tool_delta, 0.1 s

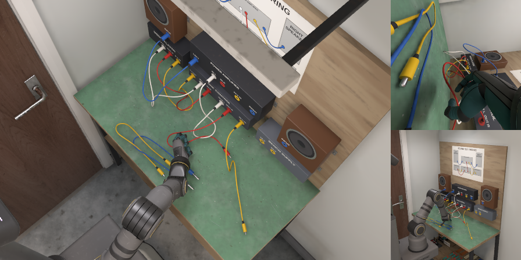R -26 1548 596, 45 73 52, -37 -37 85, 10, tips 15 23 91, 14 55 92, 5 37 63. Base. Camera 1593, 0 92 39, 100 0 0

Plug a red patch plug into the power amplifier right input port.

R500503507500500500501t500500500i500500500m500500500 B500500500
